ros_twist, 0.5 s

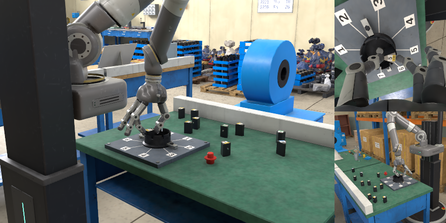R 390 48 83, -9 4 -100, -89 44 10, 33, tips 0 -29 176, 30 97 175, 0 27 178, -30 106 172. Base. Camera -590 -865 512, 74 62 -26, 64 -77 -1

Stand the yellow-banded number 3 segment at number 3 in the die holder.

twist: {linear: {x: 0.069, y: 0.043, z: 0.075}, angular: {x: 0.00, y: -0.01, z: 0.04}}
gripper: {position: 0.036}
thumb: {thumb_x: 0.000, thumb_y: -0.005, thumb_z: 0.000}
index: {index_x: 0.000, index_y: 0.041, index_z: -0.025}
middle: {middle_x: 0.000, middle_y: 0.006, middle_z: 0.000}
ring: {ring_x: 0.000, ring_y: 0.029, ring_z: -0.022}
cmd_vel: {linear: {x: 0.000, y: 0.000}, angular: {z: 0.000}}
